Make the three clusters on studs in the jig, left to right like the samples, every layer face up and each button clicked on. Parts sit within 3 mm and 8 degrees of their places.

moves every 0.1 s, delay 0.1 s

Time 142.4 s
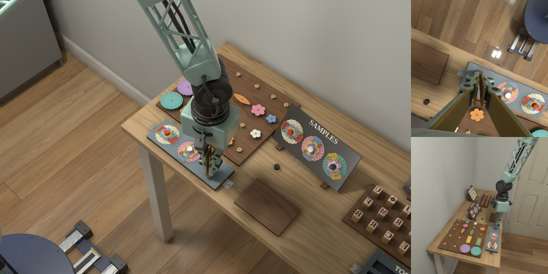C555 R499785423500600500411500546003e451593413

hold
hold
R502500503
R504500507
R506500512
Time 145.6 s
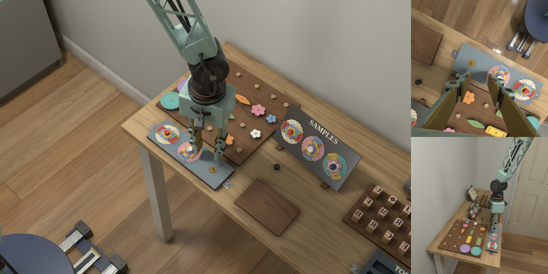C555 R496783438500600500408500538053e448592422

R474500547500488501500
R474500547501488501500
R475500549501488501500
R475500548501488501500
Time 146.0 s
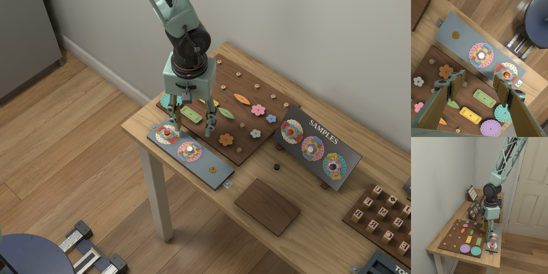C555 R486782458500600499402501521076e442590437

R474500548501488501500
R475500546501489500500
R477500543501490500500
R481500536502491501500
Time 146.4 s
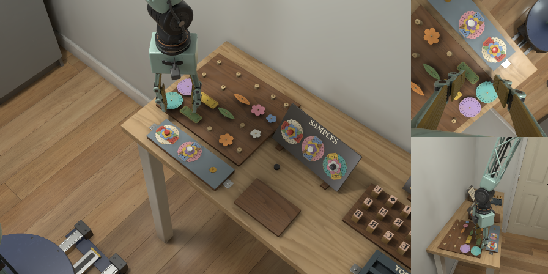C555 R475782478501600499400501505076e434590452

R486500527502493501500
R492500515502496501500
R496500508501498501500
R499500502
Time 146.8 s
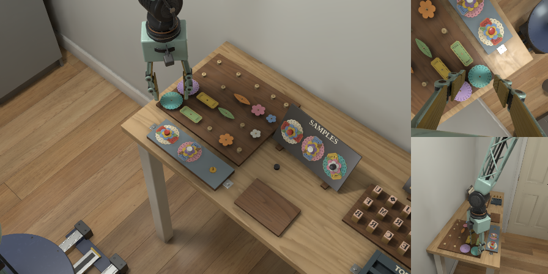C555 R470782488501600499400501496076e429590460

hold
hold
hold
R500502500
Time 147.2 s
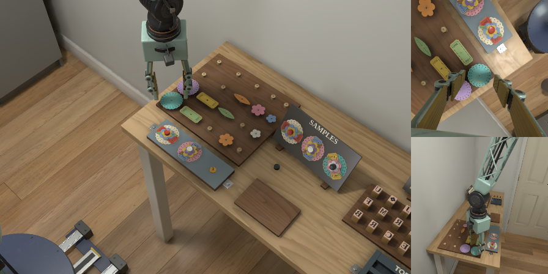C555 R470782488500600500400500496076e429590461

R500505500
R501509500
R501511500
R500511499
